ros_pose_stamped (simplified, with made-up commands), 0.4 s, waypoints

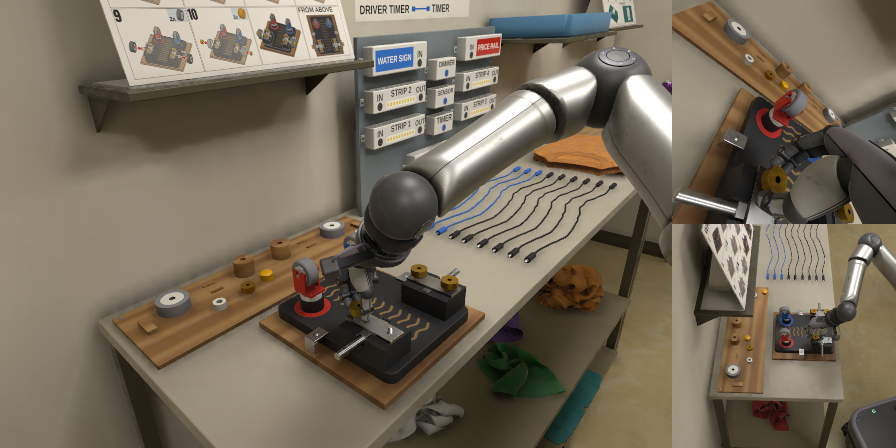R 450 -223 77, -1 1 -100, 73 -69 -1, 25, tips 12 19 105, 20 55 105, 5 57 105, -8 36 47. Base. Camera 247 249 426, 40 -82 -40, -91 -42 -5
pose: {position: {x: 0.4497, y: -0.2227, z: 0.0771}, orientation: {x: -0.918, y: -0.396, z: 0.001, w: 0.006}}
gripper: {position: 0.0247}
thumb: {thumb_x: 0.0120, thumb_y: 0.0191, thumb_z: 0.1045}
index: {index_x: 0.0203, index_y: 0.0554, index_z: 0.1053}
middle: {middle_x: 0.0054, middle_y: 0.0573, middle_z: 0.1053}
ring: {ring_x: -0.0082, ring_y: 0.0359, ring_z: 0.0467}
base: {forward: 0.0000, left: 0.0000, turn_left: 0.000}

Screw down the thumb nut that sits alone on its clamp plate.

pose: {position: {x: 0.4489, y: -0.2225, z: 0.0773}, orientation: {x: -0.597, y: -0.802, z: 0.000, w: 0.002}}
gripper: {position: 0.0290}
thumb: {thumb_x: 0.0119, thumb_y: 0.0175, thumb_z: 0.1045}
index: {index_x: 0.0203, index_y: 0.0597, index_z: 0.1053}
middle: {middle_x: 0.0054, middle_y: 0.0591, middle_z: 0.1053}
ring: {ring_x: -0.0082, ring_y: 0.0337, ring_z: 0.0524}
